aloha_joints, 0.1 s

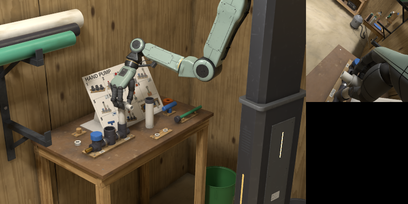R joints -22 12 90 36 -94 -76, 466 290 965, 1 -1 -100, -23 97 -1, 28, tips 19 31 148, 31 79 150, 8 79 150, -14 52 67. Torso joints 835. Base. Camera -1163 1301 1801, 75 -53 -40, -58 -81 0
[-0.388, 0.217, 1.567, 0.628, -1.644, -1.320, 0.25, 0.019, 0.031, 0.148, 0.031, 0.079, 0.150, 0.008, 0.079, 0.150, -0.014, 0.052, 0.067, 0.835, 0.000, 0.000, 0.000]

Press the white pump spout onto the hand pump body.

[-0.389, 0.216, 1.570, 0.627, -1.645, -1.319, 0.12, 0.023, 0.066, 0.135, 0.028, 0.061, 0.144, 0.007, 0.062, 0.143, -0.014, 0.052, 0.068, 0.835, 0.000, 0.000, 0.000]
